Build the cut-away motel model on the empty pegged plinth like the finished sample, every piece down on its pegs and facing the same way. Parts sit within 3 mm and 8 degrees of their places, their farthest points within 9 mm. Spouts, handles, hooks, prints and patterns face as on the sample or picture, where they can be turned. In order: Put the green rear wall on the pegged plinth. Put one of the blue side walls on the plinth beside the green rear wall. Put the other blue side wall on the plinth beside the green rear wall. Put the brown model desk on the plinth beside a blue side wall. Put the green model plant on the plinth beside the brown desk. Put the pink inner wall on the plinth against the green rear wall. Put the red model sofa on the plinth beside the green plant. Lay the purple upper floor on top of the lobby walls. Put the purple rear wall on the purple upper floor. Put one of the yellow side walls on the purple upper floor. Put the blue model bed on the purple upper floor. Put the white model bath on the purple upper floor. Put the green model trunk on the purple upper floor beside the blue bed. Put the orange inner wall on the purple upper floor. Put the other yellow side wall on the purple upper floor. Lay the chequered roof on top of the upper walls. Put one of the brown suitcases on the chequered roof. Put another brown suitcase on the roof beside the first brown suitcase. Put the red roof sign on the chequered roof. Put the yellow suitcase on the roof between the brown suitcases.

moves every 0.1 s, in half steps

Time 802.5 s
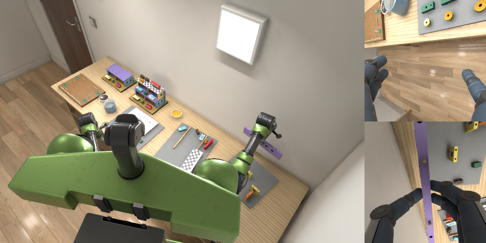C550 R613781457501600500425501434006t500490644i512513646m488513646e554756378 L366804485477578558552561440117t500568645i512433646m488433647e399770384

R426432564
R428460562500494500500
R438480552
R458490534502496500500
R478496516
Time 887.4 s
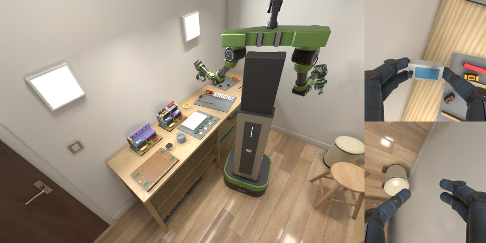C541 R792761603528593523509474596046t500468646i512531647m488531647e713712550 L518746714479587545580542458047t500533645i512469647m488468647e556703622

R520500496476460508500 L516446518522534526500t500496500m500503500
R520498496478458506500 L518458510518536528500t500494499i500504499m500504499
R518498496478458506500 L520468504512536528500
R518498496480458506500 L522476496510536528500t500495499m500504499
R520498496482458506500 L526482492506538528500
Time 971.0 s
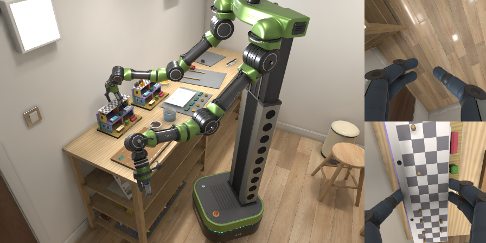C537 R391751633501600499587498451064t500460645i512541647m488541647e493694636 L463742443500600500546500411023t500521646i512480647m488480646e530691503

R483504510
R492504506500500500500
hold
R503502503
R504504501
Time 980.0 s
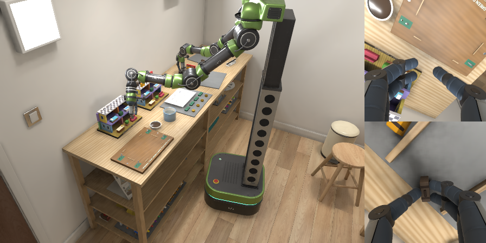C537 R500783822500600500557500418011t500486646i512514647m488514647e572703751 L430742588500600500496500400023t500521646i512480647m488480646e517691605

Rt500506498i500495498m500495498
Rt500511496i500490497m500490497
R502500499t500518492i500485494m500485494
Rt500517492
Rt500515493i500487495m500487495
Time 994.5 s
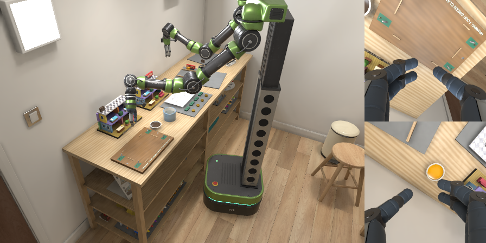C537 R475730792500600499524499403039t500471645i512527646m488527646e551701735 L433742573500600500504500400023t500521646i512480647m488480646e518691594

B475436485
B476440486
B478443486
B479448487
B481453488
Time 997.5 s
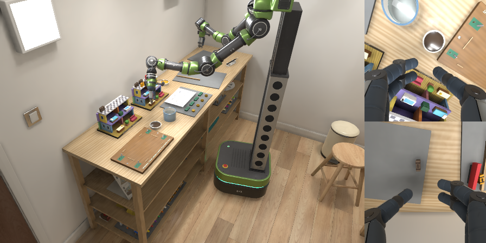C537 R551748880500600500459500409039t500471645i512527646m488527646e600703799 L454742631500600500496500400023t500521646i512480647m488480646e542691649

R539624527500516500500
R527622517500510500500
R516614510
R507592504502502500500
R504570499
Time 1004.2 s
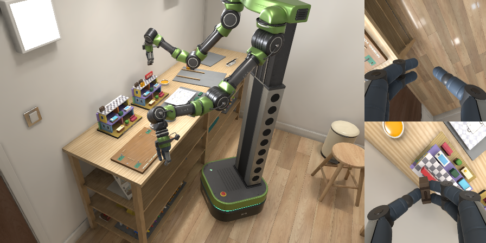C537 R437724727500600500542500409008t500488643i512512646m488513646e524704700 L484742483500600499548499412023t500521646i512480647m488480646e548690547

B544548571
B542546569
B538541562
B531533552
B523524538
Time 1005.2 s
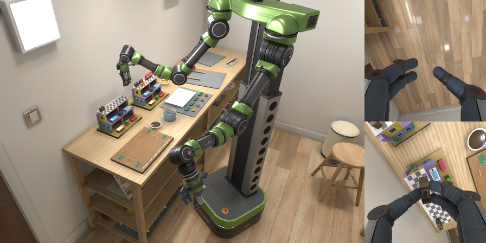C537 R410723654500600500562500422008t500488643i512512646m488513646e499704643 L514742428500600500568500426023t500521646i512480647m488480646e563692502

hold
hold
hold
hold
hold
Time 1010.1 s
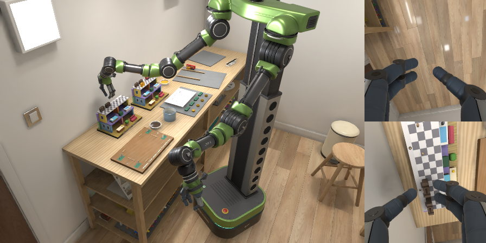C537 R385734634504600498582496442025t500478645i512521647m488521646e482688635 L513743426500600500568500426023t500521646i512480647m488480646e563691501

R566460614503540503500
R573474620503542503500t500499500
R572488615503542503500
R566494604503540503500
R554498584501534502500
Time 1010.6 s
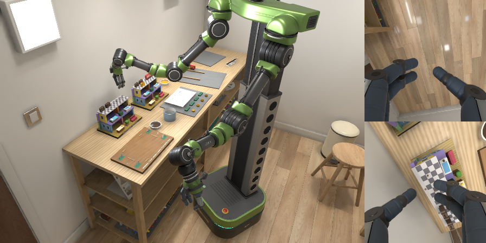C537 R399730657500600500561499421027t500477645i512521647m488521646e492699644 L513742427500600500568500427023t500521646i512480647m488480646e563691501

R541498563502526500500
R526498537
R512498517
hold
hold
hold
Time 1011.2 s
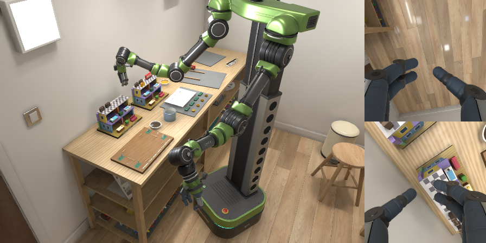C537 R403730664501600500554500416027t500477645i512521647m488521646e495701647 L513742426500600500568500426023t500521646i512480647m488480646e563691501

hold
B496496493
B488488479
B477478463
B468470450
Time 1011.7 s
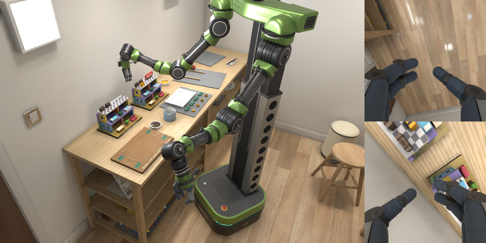C537 R409729683501600501548501412027t500477645i512521647m488521646e498701658 L503744439500600501562501422023t500521646i512480647m488480646e559692509

B461464439
B455460430
B452457424
B451456422
B452457424
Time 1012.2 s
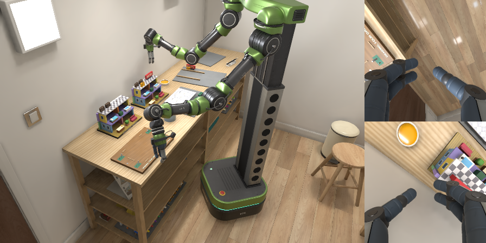C537 R446730762501600500524500403027t500477645i512521647m488521646e524701710 L474742502500600500540500409023t500521646i512480647m488480646e546692551

B455460429
B461465437
B468471448
B476478461
R498496491502500500500 B485486476
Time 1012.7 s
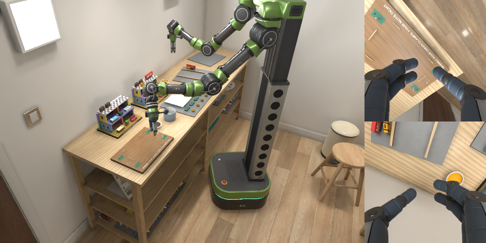C537 R484730808500600499506499400027t500477645i512521647m488521646e555701748 L465742547500600499523499403023t500521646i512480647m488480646e543691587

R498496491
hold
hold
hold
hold
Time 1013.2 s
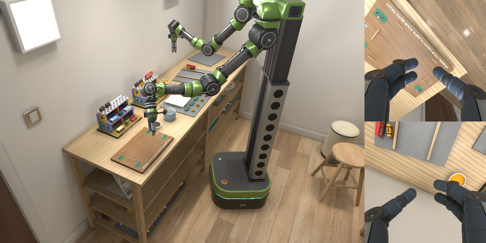C537 R486730810500600500505500400027t500477645i512521647m488521646e558701750 L463743549500600500522500402023t500521646i512480647m488480646e543691590

hold
hold
hold
hold
hold
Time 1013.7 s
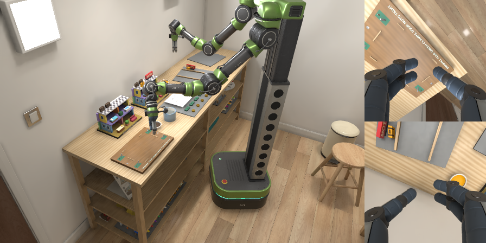C537 R487730811500600500504500400027t500477645i512521647m488521646e558701750 L463742551500600500522500402023t500521646i512480647m488480646e543691590

hold
hold
R515498514500506500500i500498500m500499500
R531498528500512500500t500502500m500498500
R550498549500520500500t500512496i500491497m500491497
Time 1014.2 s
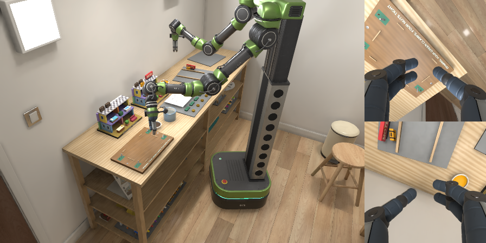C537 R490730814500600500500500400024t500479645i512520646m488520646e558701751 L463742550500600500522500402023t500521646i512480647m488480646e544691590

R566498562500524500500t500501500i500498500m500499500
R579504576500530500500t500510496i500491497m500491497
R588510582500534500500t500497502i500502501m500501501
R592522583500534500500t500505499i500496499m500496499
R591534579502534500500t500496503i500504502m500504502
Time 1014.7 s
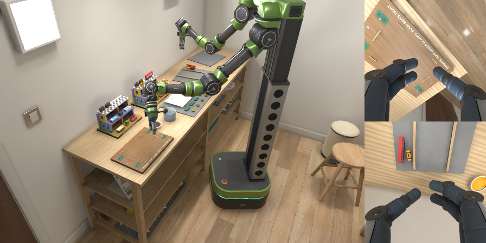C537 R506732830500600500478500402012t500485643i512514645m488514645e564702757 L463742550500600500522500402023t500521646i512480647m488480646e543691590

R584552573502530500500t500497502
R577566565502528500500
R567584557500524500500
R557596546500522500500
R545606535500516498500
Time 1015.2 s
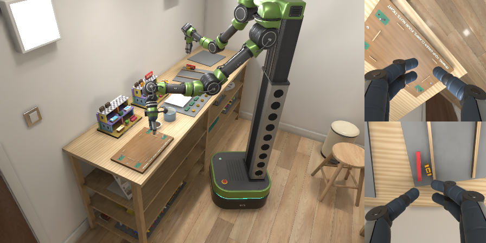C537 R521749843500600500460500408018t500482646i512517647m488517646e570703762 L463742550500600500522500402023t500521646i512480647m488480646e543691590

R533612524502512499500
R523610516502508500500
R515604508
R509584504
R504562499
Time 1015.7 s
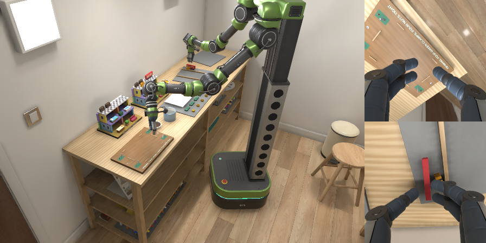C537 R524771846500600500456500410018t500482646i512517647m488518646e571702764 L463742551500600500522500402023t500521646i512480647m488480646e543691590

R502536499
hold
hold
hold
R501504496
R501514496
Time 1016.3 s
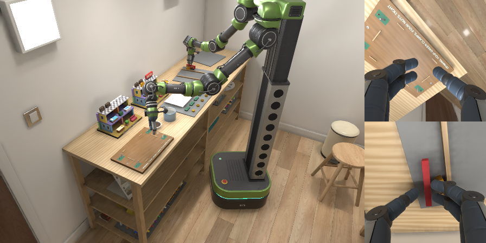C537 R524775846500600500456500410018t500482646i512517647m488518646e571701765 L463742550500600500522500402023t500521646i512480647m488480646e543691590

R501526496
R500530498
R502526499
R502518499
hold
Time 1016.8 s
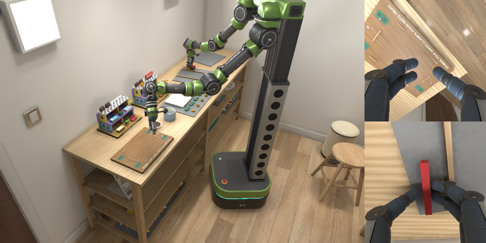C537 R524780846500600500456500410018t500482646i512517647m488518646e570700766 L463742551500600500522500402023t500521646i512480647m488480646e543691590

hold
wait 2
Rt500505500i500495500m500495500
hold
Rt500505500i500495500m500495500
Rt500502500i500498500m500498500
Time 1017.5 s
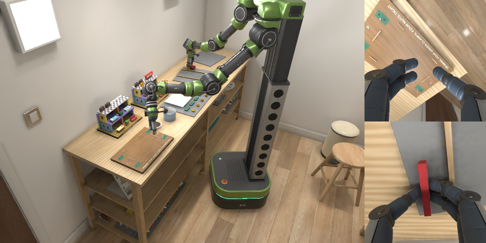C537 R524781846500600500456500410010t500486646i512513647m488514647e570700766 L463742551500600500522500402023t500521646i512480647m488480646e543691590

Rt500510496i500492497m500493497
Rt500519490i500485493m500486493
R502488499t500522488i500482492m500483492
R500468498t500520489i500484492
R500440498t500520490i500482492m500482493
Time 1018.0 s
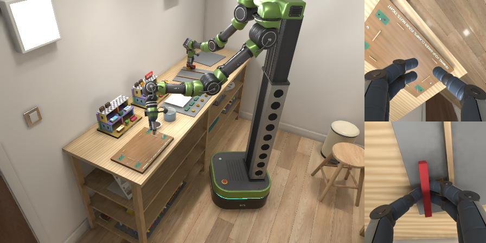C537 R524779846500600500456500410006t500489644i512512646m488512646e570700766 L463742551500600500522500402023t500521646i512480647m488480646e543691590

R499414496t500521489i500481491m500481492
R497394493500498500500
R494380488500496500500
R490374483500492500500
R485372476500490500500
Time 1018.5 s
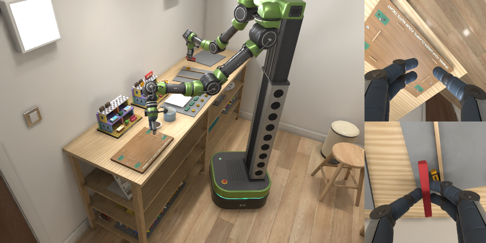C537 R523758845500600501457501410006t500489644i512512646m488512646e572703762 L463742551500600500522500402023t500521646i512480647m488480646e543691590

R479376466500486500500
R471382456498484500500
R463390446499478498500
R455400436499474498500t500520490m500482492
R446416422500468500500
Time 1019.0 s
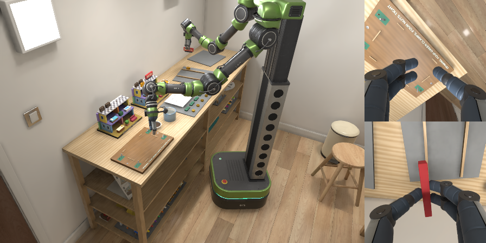C537 R516734836500600501470501405006t500489644i512512646m488512646e569703759 L463742551500600500522500402023t500521646i512480647m488480646e543691590

R440432412500464500500
R438452405498460500500
R439468408498460500500
R449482418498466500500
R460492435500474502500
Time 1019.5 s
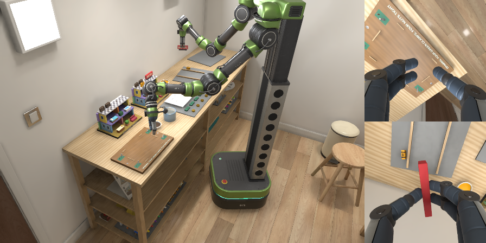C537 R503724817501600501497501400006t500489644i512512646m488512646e565705752 L463742550500600500522500402023t500521646i512480647m488480646e543691590

R473496457500482502500
R487500476
hold
hold
hold
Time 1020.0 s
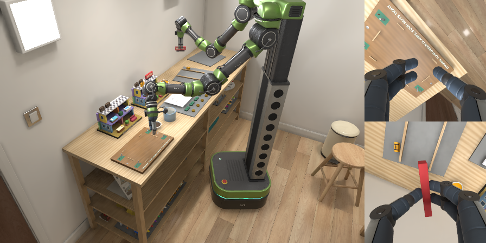C537 R500724812500600500505500400006t500489644i512512646m488512646e565706749 L463742550500600500522500402023t500521646i512480647m488480646e543691590

hold
hold
B502502503
B506506513
B513514528
B520522544
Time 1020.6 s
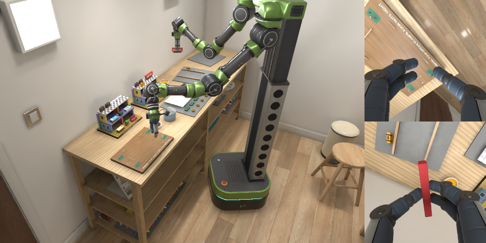C537 R490724803499600500510500400006t500489644i512512646m488512646e559706745 L467741540500600499527499404023t500521646i512480647m488480646e544691585

B526529556
B530534566
B533538573
Rt500519491m500481491 B534539577
R510496502500500500500 B534539577
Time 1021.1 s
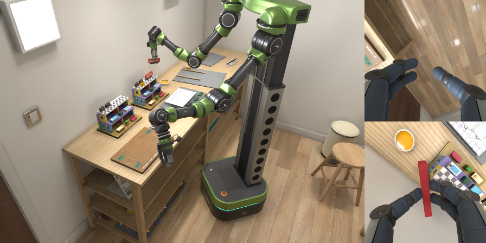C537 R444724742500600500534500406006t500489644i512512646m488512646e528706707 L487743482500600500550500413023t500521646i512480647m488480646e551691548

B532537574
B530534568
B526529558
B521523546
B514516531
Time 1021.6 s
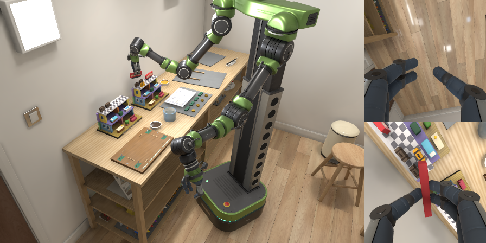C537 R421723689500600501552501415006t500489644i512512646m488512646e508706666 L515743442500600500566500425023t500521646i512480647m488480646e566692516

R502500509 B507508516
hold
hold
hold
hold
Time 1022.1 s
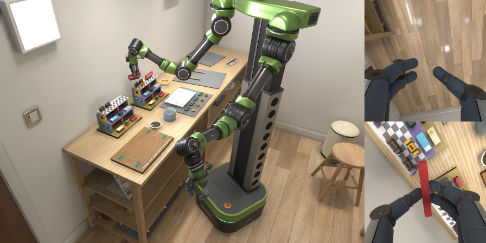C537 R419724683500600500554500416006t500489644i512512646m488512646e507706661 L519742439500600500568500426023t500521646i512480647m488480646e568692513

hold
hold
hold
hold
hold
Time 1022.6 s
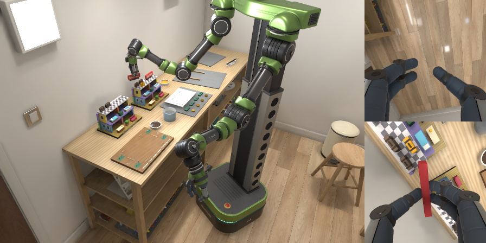C537 R419723682500600500554500416006t500489644i512512646m488512646e506706661 L519743438500600500568500426023t500521646i512480647m488480646e568691513

hold
hold
hold
R491498484500494500500
R479498466499486498500
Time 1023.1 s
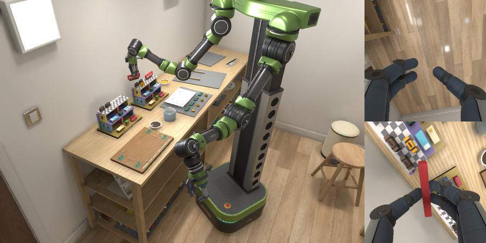C537 R418724681500600500556500417006t500489644i512512646m488512646e506706661 L519742438500600500568500426023t500521646i512480647m488480646e568691513

R460498443499474498500
R445500426497466495500
R433504410497460495500
R429510399495458495500
R428522395495458497500
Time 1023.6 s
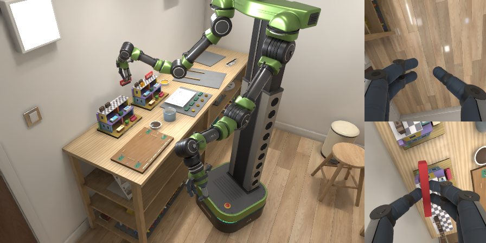C537 R405725664505600499575496434006t500489644i512512646m488512646e498700656 L519742438500600500568500426023t500521646i512480647m488480646e568691513

R433536398495460497500t500518491
R446556416496466499500
R460570433496474499500
R476572462
R490560481498492500500
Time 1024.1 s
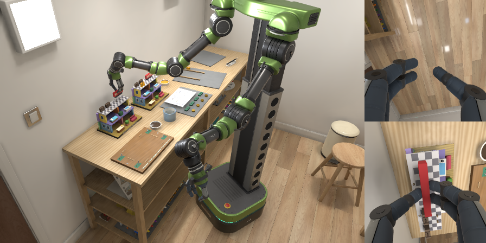C537 R395738648507600498587493451006t500489644i512512646m488512646e492694650 L519742438500600500568500426023t500521646i512480647m488480646e568691513

R499538496
hold
R504504501500500502500
hold
hold
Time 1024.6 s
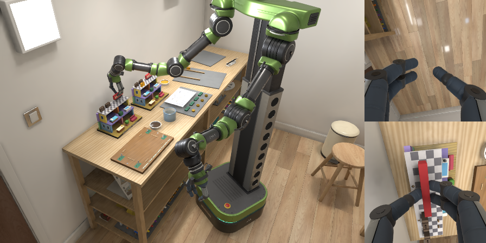C537 R395741648507600497587493452006t500489644i512512646m488512646e493694650 L519742438500600500568500426023t500521646i512480647m488480646e568691513

R501502502496500501500
R503504503494500501500
R503506505
R503504503
R501506502
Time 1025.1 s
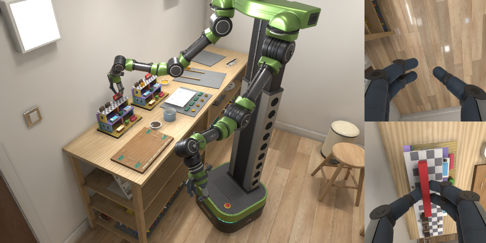C537 R395743648507600495587492452006t500489644i512512646m488512646e493694651 L519742438500600500568500426023t500521646i512480647m488480646e568691513

R502508500
R504512501
R504514501
R506516501
R506514501
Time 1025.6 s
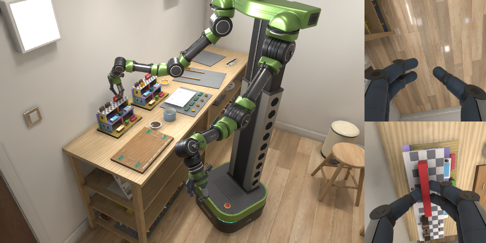C537 R395745648506600495587492452006t500489644i512512646m488512646e493695651 L519742438500600500568500426023t500521646i512480647m488480646e568691513

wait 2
Rt500514494i500485493m500485493
R503502503t500505498i500495498m500495498
Rt500499500i500501500m500501500
R501500502t500498500i500502500m500502500
Rt500497500i500503500m500503500
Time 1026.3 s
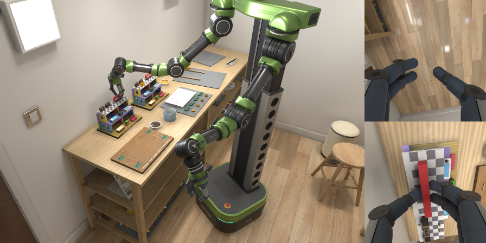C537 R395745648507600495587492452010t500487645i512513646m488514646e493695651 L519743438500600500568500426023t500521646i512480647m488480646e568691513

R502494500t500496500i500504500m500504500
R502476500t500494500i500505500m500505500
R503454503500502502500
R512432519501506502500t500496501
R522422540503514503500i500502501
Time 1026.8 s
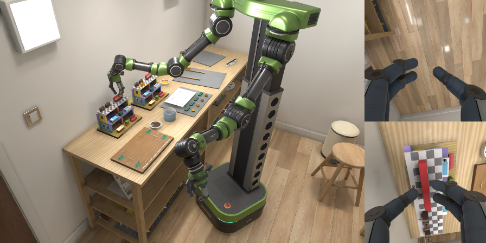C537 R395740649506600495587492451022t500480645i512519646m488519646e493695651 L519742438500600500568500426023t500521646i512480647m488480646e568691513

R539432573505526503500
R550450596507536504500
R555474607507540504500
R555486601507538506500
R545494582505532505500
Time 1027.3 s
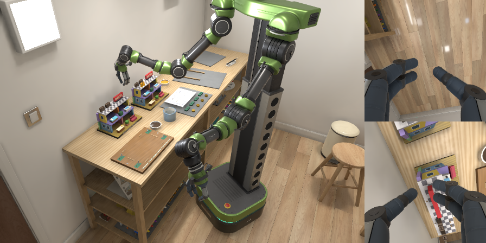C537 R404730667502600498573497432024t500479645i512520647m488519646e499700657 L519742438500600500568500426023t500521646i512480647m488480646e568691513

R535498562503524503500
R520498536504514501500
hold
hold
hold
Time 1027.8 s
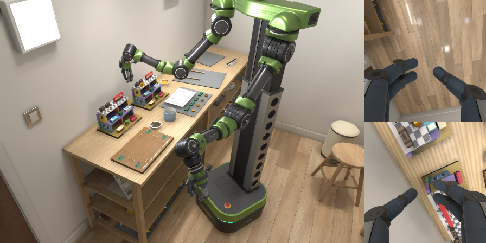C537 R408730675500600500565500424024t500479645i512520647m488519646e502702659 L519742438500600500568500426023t500521646i512480647m488480646e568691513

R502498500500500500500 B500500499
B496496492
B488488480
B478479464
B469471450
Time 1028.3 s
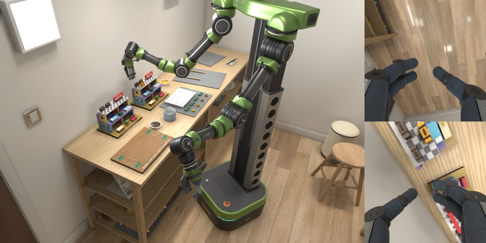C537 R413729689500600501561501421024t500479645i512520647m488519646e506703670 L511744446500600501564501423023t500521646i512480647m488480646e564692521

B461465439
B456461431
B453458425
B451458422
B452459424
